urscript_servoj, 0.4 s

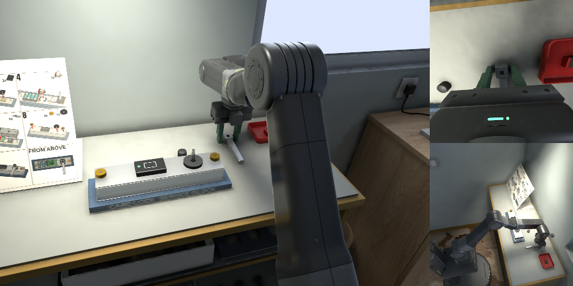R joints 1 51 54 0 72 -2, 712 -78 24, 7 0 -100, 0 -100 0, 41. Torso joints 333. Base. Camera -51 255 587, 76 -29 -58, -31 -95 7
servoj([0.0208, 0.8825, 0.9364, 0.0042, 1.2536, -0.0262])
rq_move(161)
set_torso([0.333])
set_base([0.000, 0.000, 0.0000])

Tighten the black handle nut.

servoj([0.0206, 0.8827, 0.9360, 0.0037, 1.2545, -0.0172])
rq_move(253)
set_base([0.000, 0.000, -0.0003])
